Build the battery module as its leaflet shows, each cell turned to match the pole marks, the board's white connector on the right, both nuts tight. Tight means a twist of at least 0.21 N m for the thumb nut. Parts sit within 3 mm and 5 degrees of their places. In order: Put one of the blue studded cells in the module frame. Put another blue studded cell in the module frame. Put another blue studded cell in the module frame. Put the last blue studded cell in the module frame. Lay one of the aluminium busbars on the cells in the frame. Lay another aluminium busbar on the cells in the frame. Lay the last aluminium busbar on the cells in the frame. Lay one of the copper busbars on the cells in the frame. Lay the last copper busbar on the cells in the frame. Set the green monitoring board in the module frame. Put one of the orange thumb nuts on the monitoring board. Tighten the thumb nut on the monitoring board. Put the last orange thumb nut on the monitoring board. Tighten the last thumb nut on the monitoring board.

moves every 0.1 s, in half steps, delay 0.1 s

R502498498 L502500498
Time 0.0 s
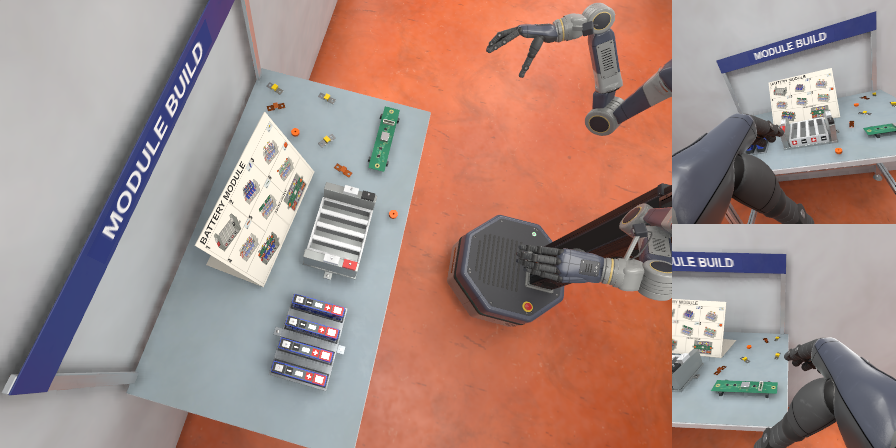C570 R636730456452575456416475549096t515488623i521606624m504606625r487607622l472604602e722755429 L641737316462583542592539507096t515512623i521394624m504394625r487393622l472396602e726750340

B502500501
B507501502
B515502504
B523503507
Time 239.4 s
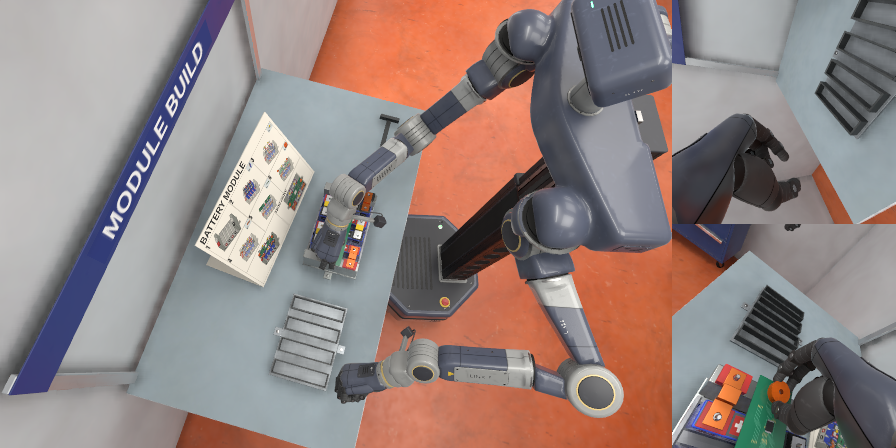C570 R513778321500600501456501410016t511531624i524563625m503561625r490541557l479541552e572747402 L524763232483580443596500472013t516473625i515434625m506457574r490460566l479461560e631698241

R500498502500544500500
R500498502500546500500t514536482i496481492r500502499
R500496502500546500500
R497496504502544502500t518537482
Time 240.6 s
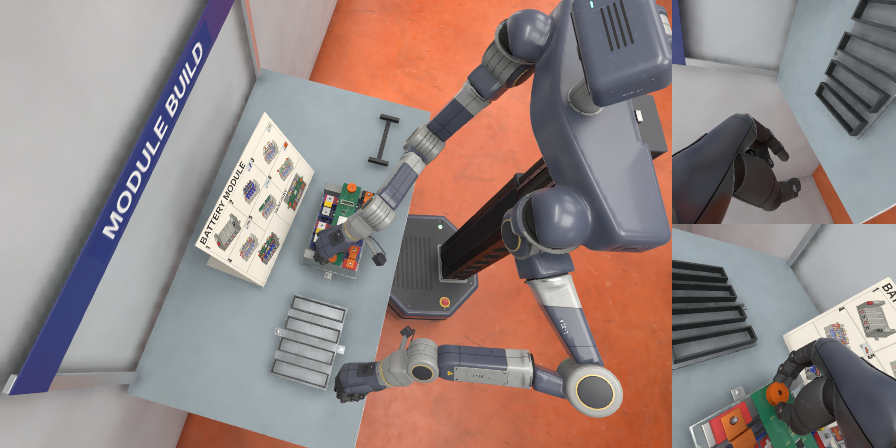C570 R513778321500600500406500465015t507531623i523561624m510562625r490543556l478542551e577748396 L524763232483580443596500472013t516473625i515434625m506457574r490460566l479461560e631698241

hold
Rt513521493i498491497m496489495
Rt499500500i500499500m500499500
Rt500498500i500501500m501501500
Rt501497500i500502500m502502500
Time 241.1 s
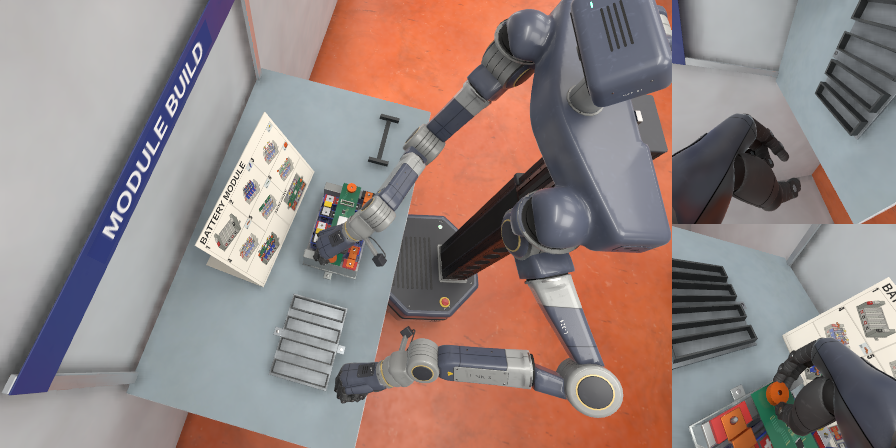C570 R513778321500600501406500465016t506531623i524562625m509563625r490543556l478542551e577748396 L524763232483580443596500472013t516473625i515434625m506457574r490460566l479461560e631698241

Rt502497500i500504500m501503500
Rt503492500i500508500m500507499r500499502l500499501
R502498502t505491501i500512501m498509500r500496504l501497503
Rt506494501i500507501m498506500r500499505l501498505
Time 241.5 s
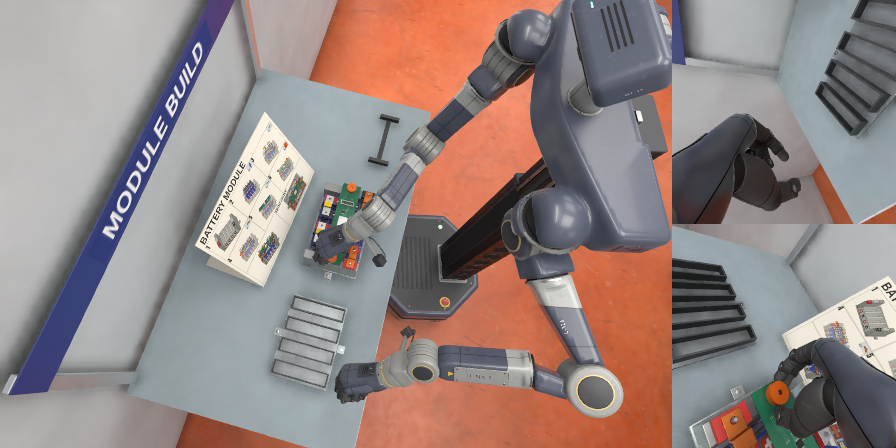C570 R513778321500600501406501466030t508524623i524569625m511569625r490542557l478541552e577748395 L524763232483580443596500472013t516473625i515434625m506457574r490460566l479461560e631698241

Rt505498501i500502500r500499503l500499503
Rm497500500r500501504l500500502
Rt502500500l500500502
Rr500501503
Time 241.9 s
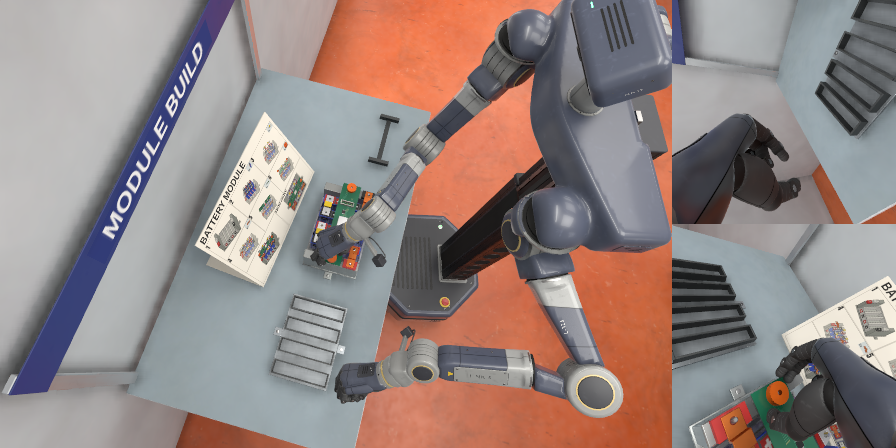C570 R513778321500600501406501466038t514520624i524573625m508573625r490541561l478539555e577748395 L524763232483580443596500472013t516473625i515434625m506457574r490460566l479461560e631698241

Rr500500502l500500502
hold
Rr500499501l501500502
R502498502500490500500r500499501
R502498502500474500500
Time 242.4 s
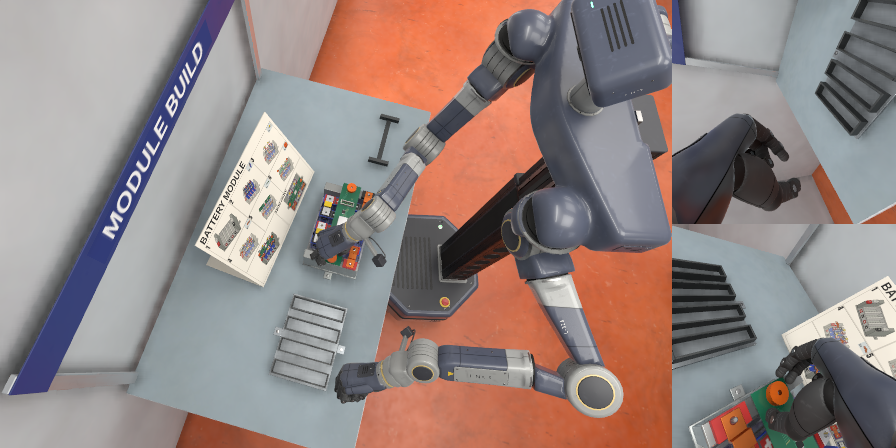C570 R513778321500600501406501465038t515520624i524573625m506573625r490541565l479539559e577748395 L524763232483580443596500472013t516473625i515434625m506457574r490460566l479461560e631698241

R504500503500454500500
R504500503498430500500
R504498503498416500500
R502498502500412500500
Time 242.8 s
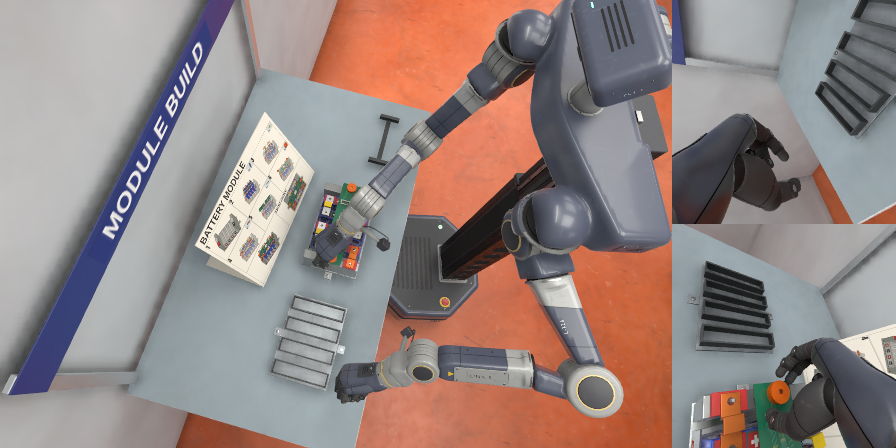C570 R513778321500600501435501424038t515520624i524573625m506573625r490540566l479539559e574749401 L524763232483580443596500472013t516473625i515434625m506457574r490460566l479461560e631698241

R502498500500424500500
R502496500498442500500
R502498502498464500500
R502498502
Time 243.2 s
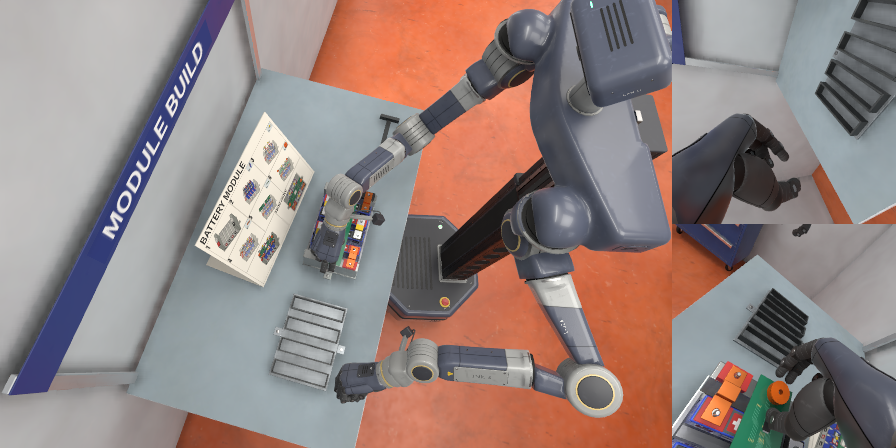C570 R513778321499600501475501403038t515520624i524573625m506573625r490540566l479539559e568745402 L524763232483580443596500472013t516473625i515434625m506457574r490460566l479461560e631698241

hold
R504498503500500500500
hold
Rt500504500i500496500m500495500
hold
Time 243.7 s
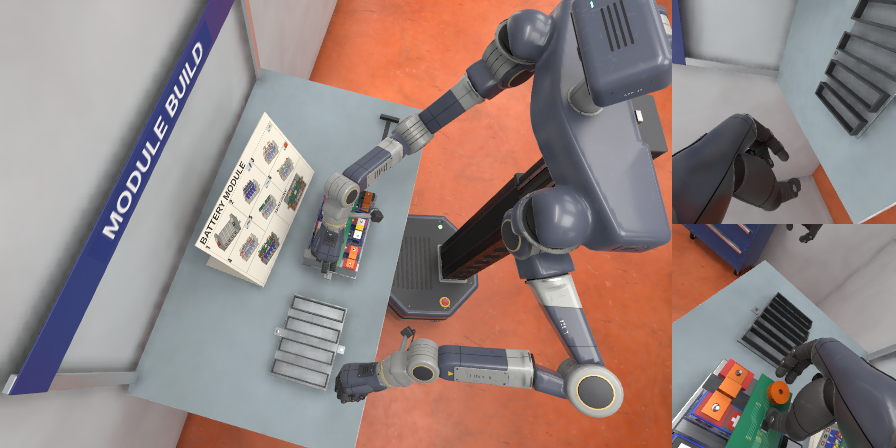C570 R513778321500600501476501403036t515521624i524572625m506572625r490540566l479539559e568744402 L524763232483580443596500472013t516473625i515434625m506457574r490460566l479461560e631698241

Rt500504500i500496500m500495500
Rt500504500i500496500m500495500
Ri500496500m500495500
Rt500504500i500496500m500495500
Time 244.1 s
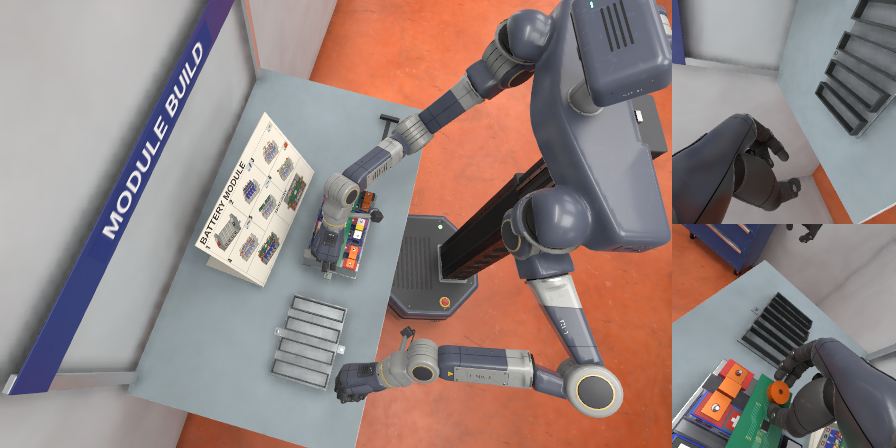C570 R513778321500600501476501403026t515525624i524567625m506566625r490540566l479539559e568744402 L524763232483580443596500472013t516473625i515434625m506457574r490460566l479461560e631698241

Rt500504500i500496500m500495500
Rt500501500i500496500m500500499
Rt501506498i499498499m500496498
Rt502522493i498491497m499489495r500500498l500500498
Rt504534486i497485494m499483492r500500497
Rt503527490i498487496m499486494l501500497
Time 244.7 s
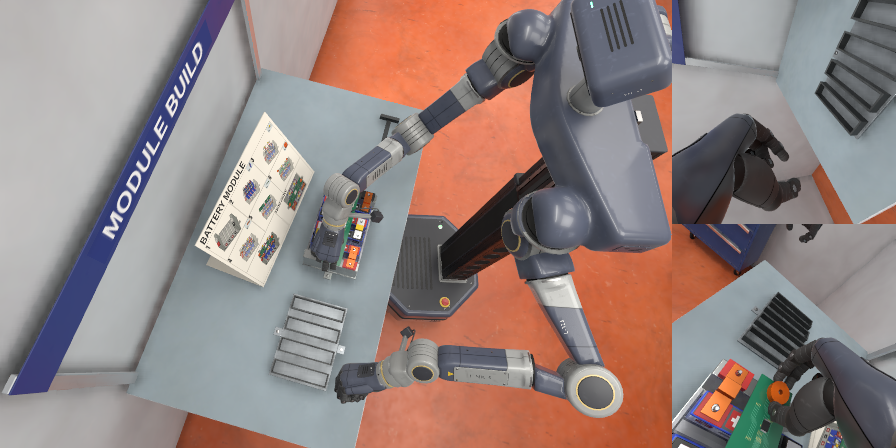C570 R513778321500600501476501403020t515528624i524564625m506563625r490540565l479539559e568744402 L524763232483580443596500472013t516473625i515434625m506457574r490460566l479461560e631698241

Rt504529488i498485495m500485493r500500497
Rt505533486i498483494m500483492r500500497l501501498
Rt506536483i497481493m499481491l500500498
Rr500500497l500500498
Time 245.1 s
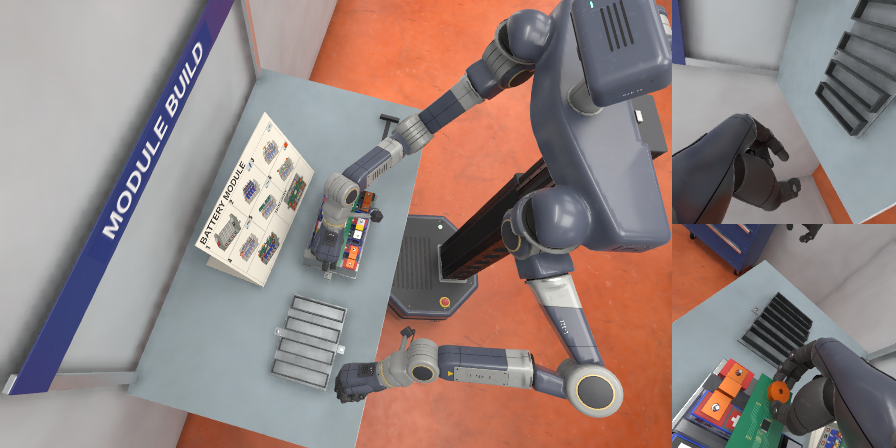C570 R513778321500600501476501403018t514530624i524563625m507562625r490540561l480539556e568744402 L524763232483580443596500472013t516473625i515434625m506457574r490460566l479461560e631698241

Ri497482493l500500498
R500498502500504500500m502483492r500501497l500501498
R500498502500514500500
R502498502500524500500
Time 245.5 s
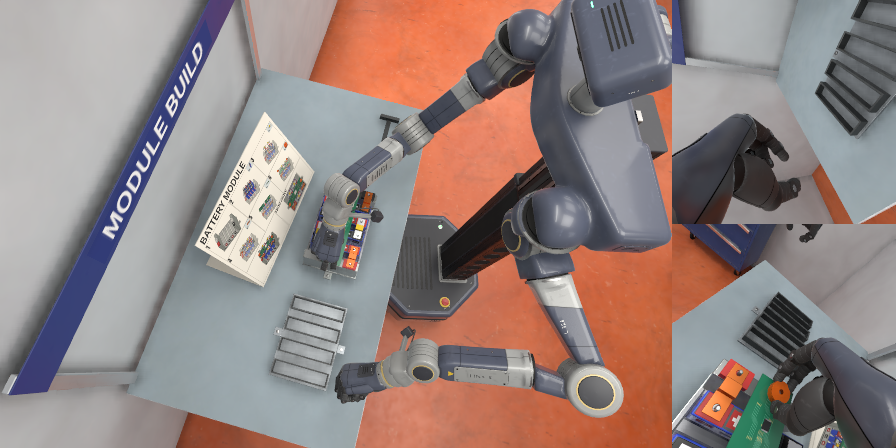C570 R513778321500600501475501403017t513530624i524563625m504562625r491540558l479540553e568744402 L524763232483580443596500472013t516473625i515434625m506457574r490460566l479461560e631698241

R502498502500534500500m499482491r499501499l500501499
R502498502500542500500
R502498502500544502500
R499498504500544502500t512536483m499480490r500501499l500501499
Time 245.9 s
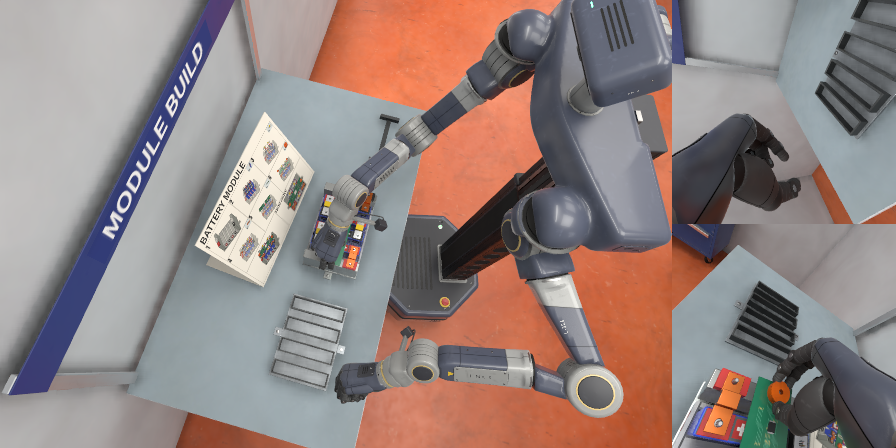C570 R513778321500600501449501414017t509531623i525562624m506564625r490542557l478541552e573748402 L524763232483580443596500472013t516473625i515434625m506457574r490460566l479461560e631698241

R499498504500544500500
R499498504500546500500t517535484m498478490r500501499
R497498504502546500500
R497498506502544500500t518536483e498494486
